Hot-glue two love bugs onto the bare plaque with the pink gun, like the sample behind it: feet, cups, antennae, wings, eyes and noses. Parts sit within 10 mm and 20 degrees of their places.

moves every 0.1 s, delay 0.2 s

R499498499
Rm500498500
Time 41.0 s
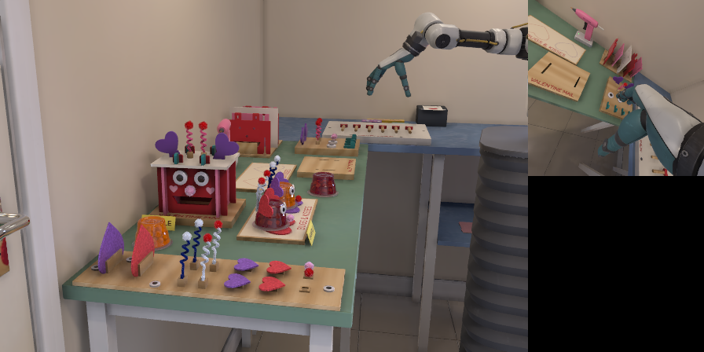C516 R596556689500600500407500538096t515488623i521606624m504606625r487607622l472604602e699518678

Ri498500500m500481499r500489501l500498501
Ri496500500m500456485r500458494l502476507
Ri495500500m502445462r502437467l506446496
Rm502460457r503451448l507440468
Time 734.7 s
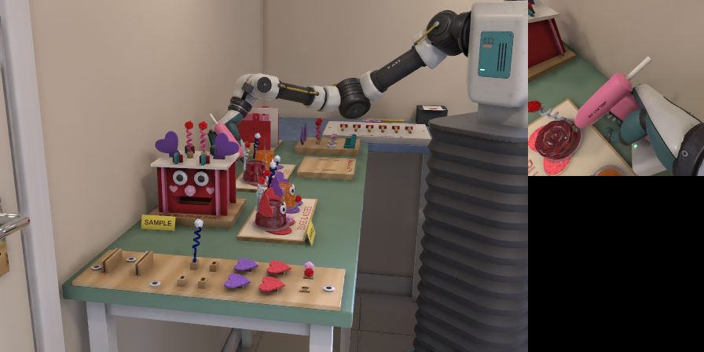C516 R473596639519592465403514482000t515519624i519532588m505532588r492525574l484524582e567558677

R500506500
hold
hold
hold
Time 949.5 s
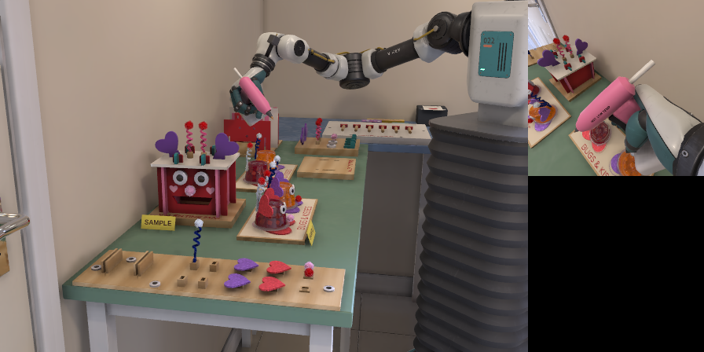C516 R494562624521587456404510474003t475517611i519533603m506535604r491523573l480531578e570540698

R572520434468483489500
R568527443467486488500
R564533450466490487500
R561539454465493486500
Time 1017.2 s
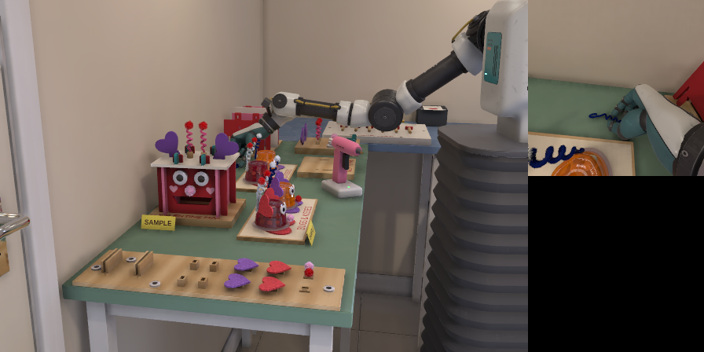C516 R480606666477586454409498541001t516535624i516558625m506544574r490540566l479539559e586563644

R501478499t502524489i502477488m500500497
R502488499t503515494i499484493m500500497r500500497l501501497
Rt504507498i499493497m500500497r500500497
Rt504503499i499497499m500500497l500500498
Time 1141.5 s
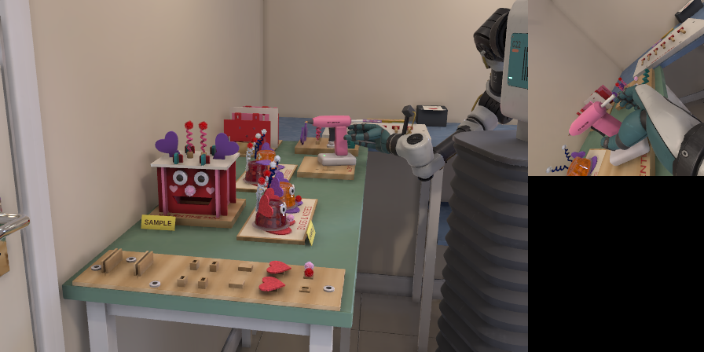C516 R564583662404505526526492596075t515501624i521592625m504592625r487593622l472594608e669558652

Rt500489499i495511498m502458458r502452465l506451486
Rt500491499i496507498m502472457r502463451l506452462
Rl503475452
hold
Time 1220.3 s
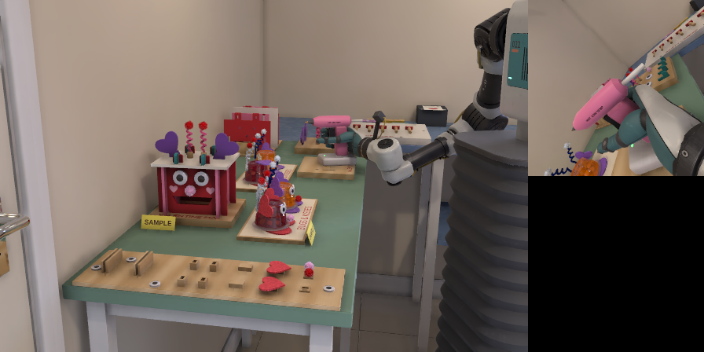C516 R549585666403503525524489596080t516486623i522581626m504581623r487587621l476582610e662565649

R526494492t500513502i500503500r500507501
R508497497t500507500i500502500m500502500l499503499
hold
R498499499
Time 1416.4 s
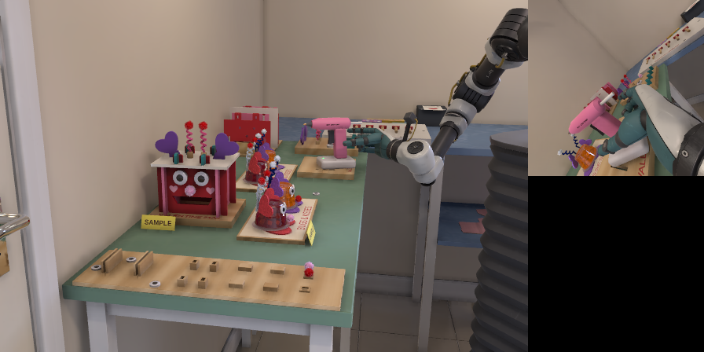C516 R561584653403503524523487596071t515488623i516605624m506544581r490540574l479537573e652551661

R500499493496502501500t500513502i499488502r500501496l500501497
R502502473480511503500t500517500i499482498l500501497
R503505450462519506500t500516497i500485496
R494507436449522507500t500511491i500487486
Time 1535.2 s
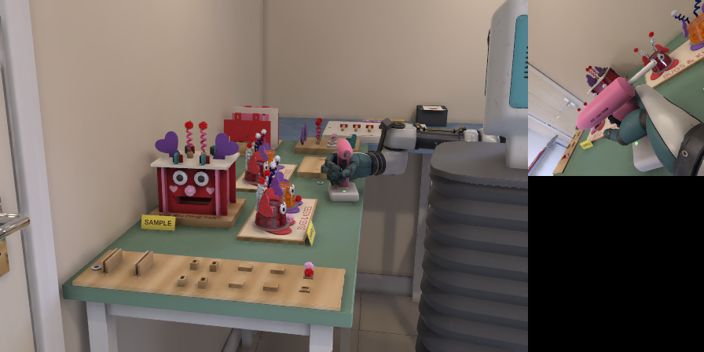C516 R542590582460507409409496540006t515516626i520538612m505537606r492525575l483527586e660574599

R499487499
R498476500501501499500
R496471505503501501500
R492476513506503503500t501507497i500498496m500500498
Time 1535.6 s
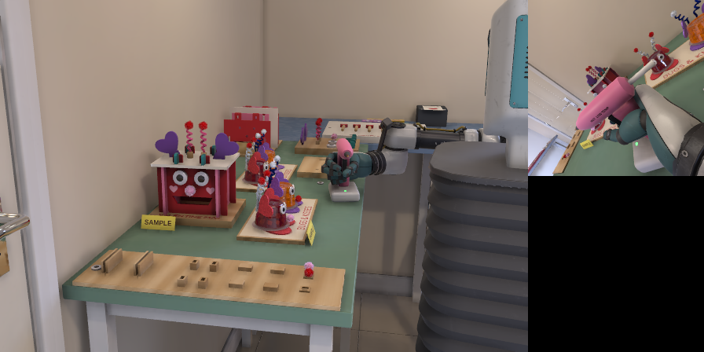C516 R542589582460507409409497540008t514514626i519537611m505536605r492525575l482527585e661573600

R485482528511505506500t502507496
R479486541516508508500t502506495i500498496
R475489553521510509500i500498496
R474490558523511509500t500500501i500499496
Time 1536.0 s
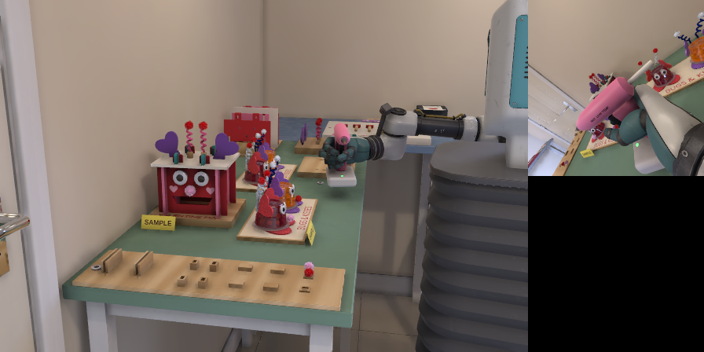C516 R539580587456512411410490543001t515520624i519535607m505536603r492525575l482527585e660567607

R476493560523512509500t499498502
R478495561523512509500
R479497561523513509500
R480497562524513508500
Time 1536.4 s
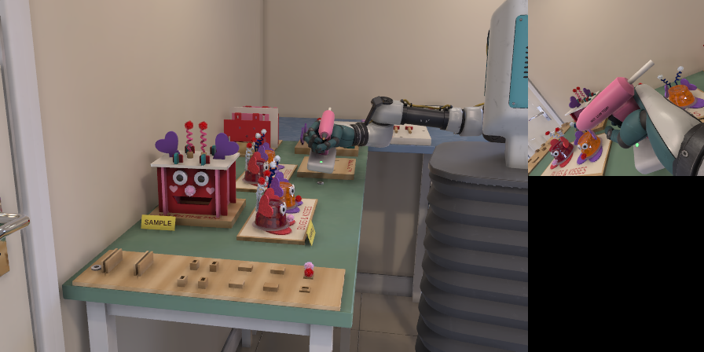C516 R528578612441531426420464549000t516520623i519533603m505536603r492525575l482526585e651564614

R483498561524513507500
R485498562524514506500
R488499562524515506500
R490501562524515505500
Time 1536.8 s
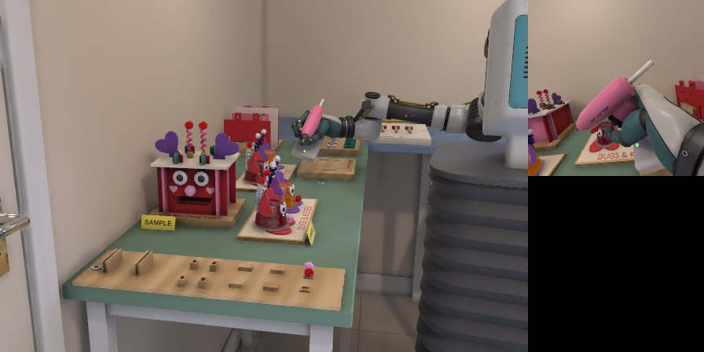C516 R521578634428542445432444547000t516520623i519533602m505536603r492525575l482526585e644564616

R494506559523515504500
R496510554521514503500t488502499
R498511541517512502500
R499508528513509501500t492502500
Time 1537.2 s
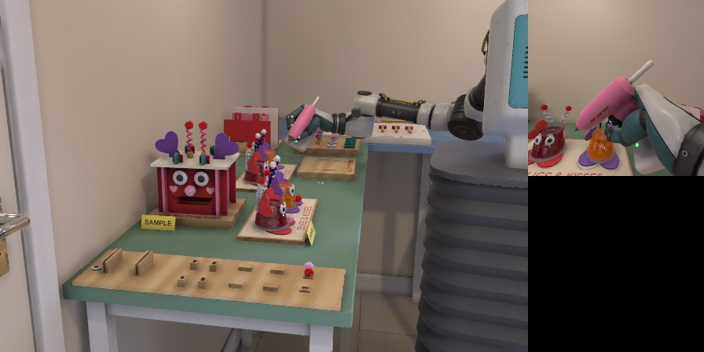C516 R516580659417548474445426539000t516520623i519533602m505536603r492525575l482526585e633562618

R500503513t501501501
Rt505502501l503499497
Rt506502501l502499497
hold
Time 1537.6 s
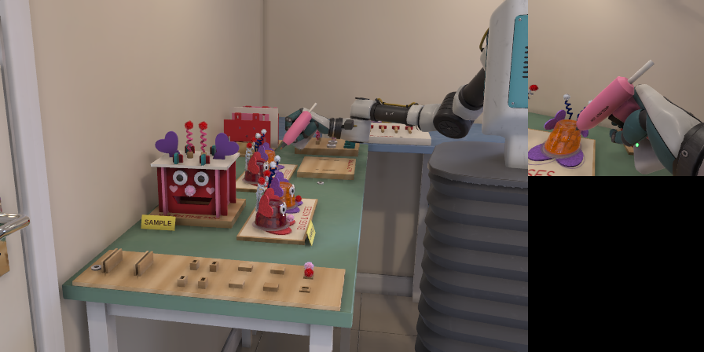C516 R515584672413549492451419532000t505520623i519533602m505536603r492525575l482526585e626561618

hold
R501498499501500499500
Ri500498494m501498493
hold
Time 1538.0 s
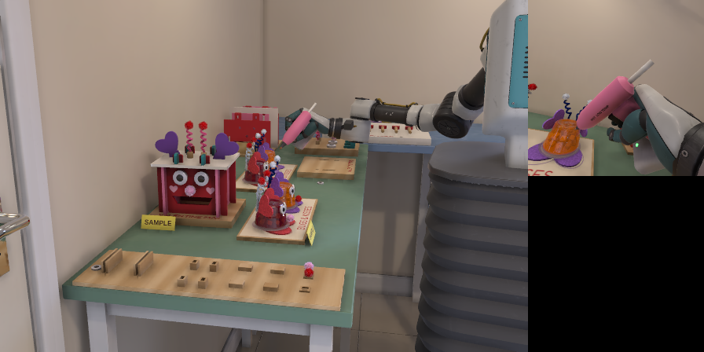C516 R515584673413549493451419532000t511521624i519533602m505536603r492525575l482526584e626561618

Ri500498494
Ri500499495
Ri500499494m500498497
Ri500498494m499498496
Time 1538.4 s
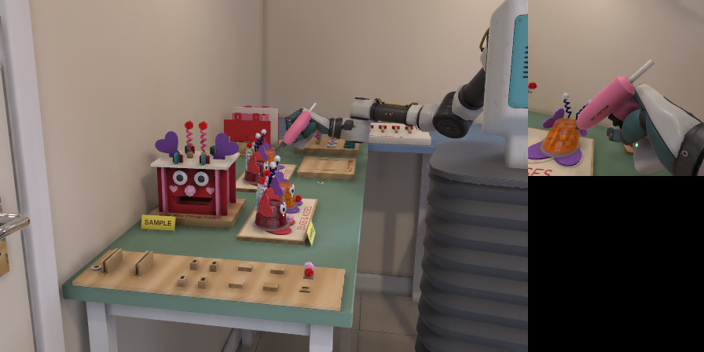C516 R515584673414550493451419531000t511521624i519532597m506535597r492525575l482526584e626561618

hold
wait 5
R502495499
hold
hold
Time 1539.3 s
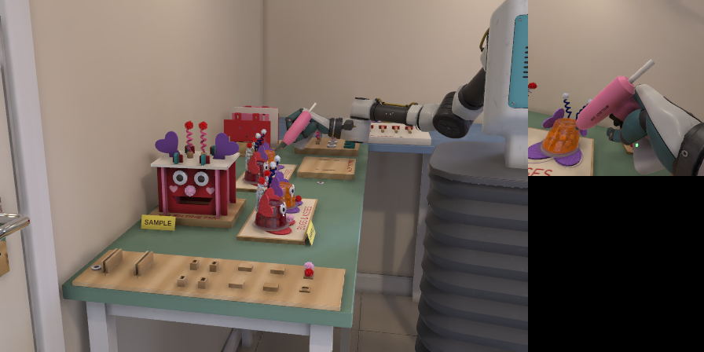C516 R515584673414550493451419531000t511521624i519532594m505534595r492525574l482526584e626561618

hold
R497502498501500501500
R493506498502499502500
R491508497502498502500
R491505497502498501500
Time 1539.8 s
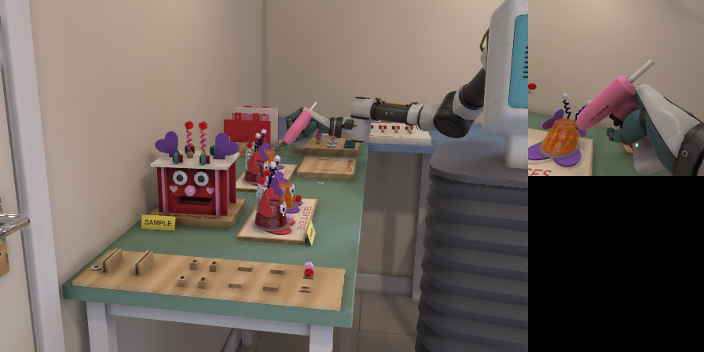C516 R515584673413549493451418531000t511521624i519532594m505534595r492525574l482526584e626561618

R494502497
R496499497501500500500
hold
hold
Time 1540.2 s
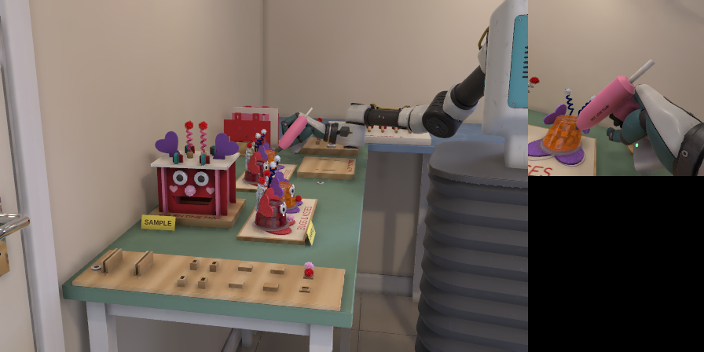C516 R512587672412547492452417528000t511521624i519532594m505534595r492525574l482526584e618561617

hold
Ri500499494m501498492
Ri499498493m501495488
hold
Rt501502500m500495492r500502496
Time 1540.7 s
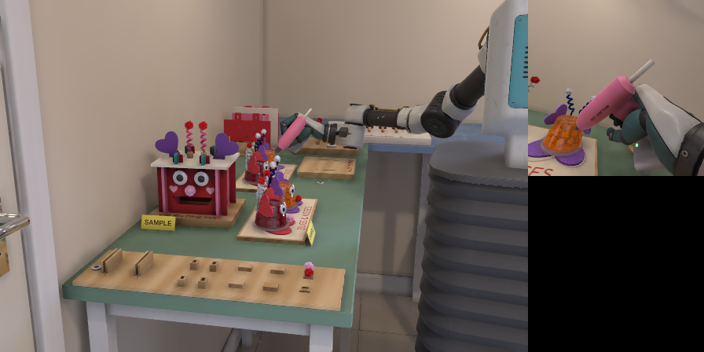C516 R511587672412547492453417528000t511521624i519532594m505534594r492525574l482526584e618561617

Rt501503500i500499497
Rr499502495
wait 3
Ri500498493m500496489
Rm500495488
hold
Ri500499496
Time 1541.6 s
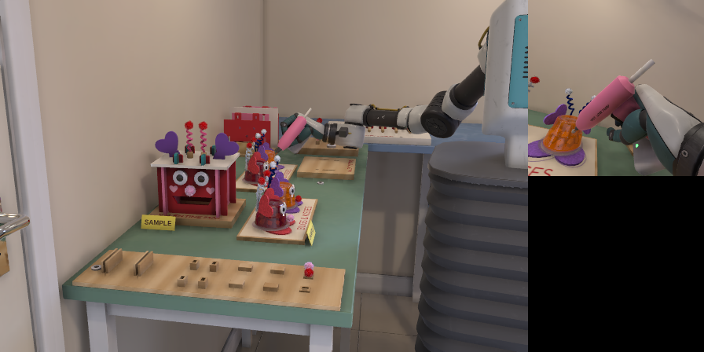C516 R511587672412547492453417528000t511521624i519532590m505533590r492525574l482526583e618561617

Rt501503500
Rm500496491
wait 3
R502499497
R503502495
R502501495
R500495497
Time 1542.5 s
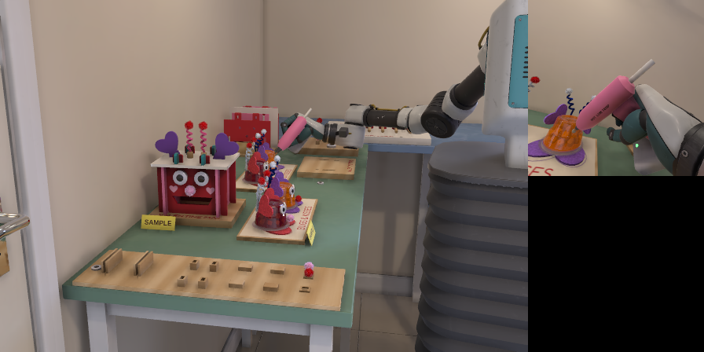C516 R511588672412547492453417528000t511521624i519532588m505532588r492525574l482526583e618561617

R499489499
R499487500
R500490500
R500493499
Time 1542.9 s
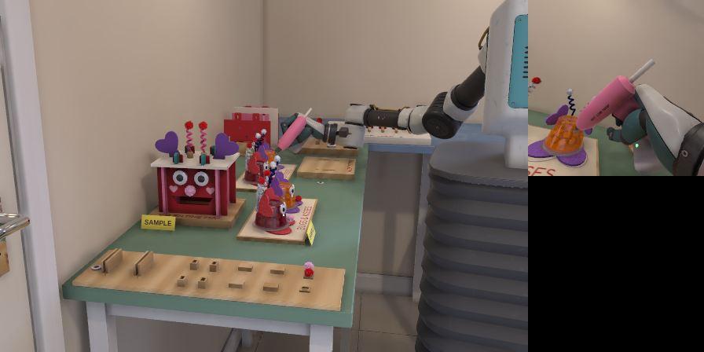C516 R511587671412547492453417528000t511521624i519532588m505532588r492525574l482526583e619561617

hold
hold
hold
Ri500501506m500504509
Rm500507511
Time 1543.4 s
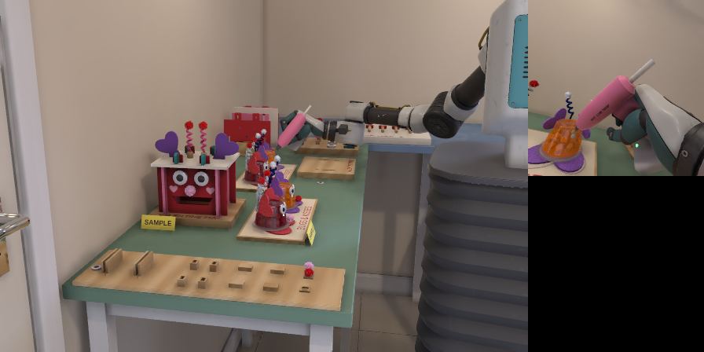C516 R511585672412547493453417528000t511521624i519532588m505532588r492525574l482526583e619561617

Ri501502506m500509512
Ri501501505m500506509
Ri500500505m500499504
Rm500495501
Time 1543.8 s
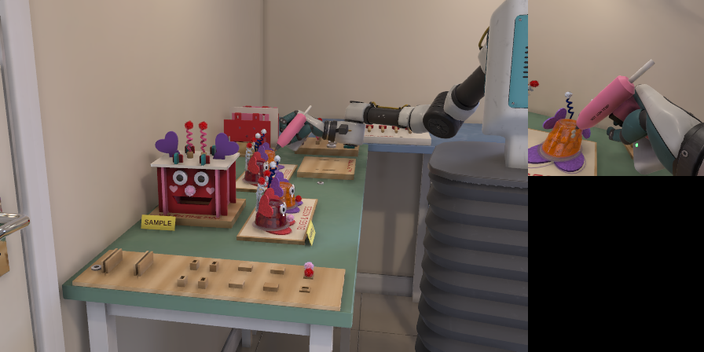C516 R511585672412547492453417528000t511522624i520534597m505539601r492525574l482526584e619561617

hold
hold
hold
Ri500500499m500499498
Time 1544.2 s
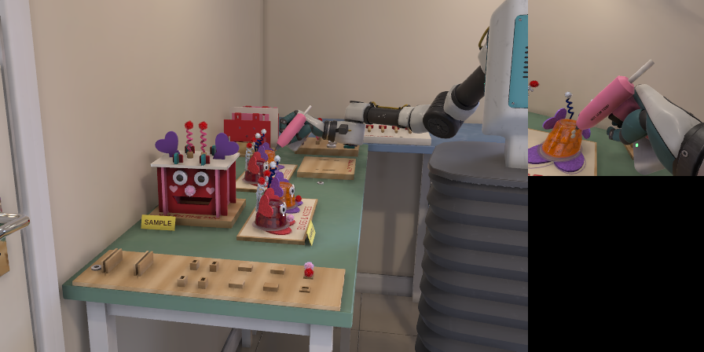C516 R511585672412547492453417528000t511523624i520533601m505536604r492525574l482526584e619561617

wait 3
R507492497t499502500
R513487490499499500500
R519483466489490499500
R520484438477479498500
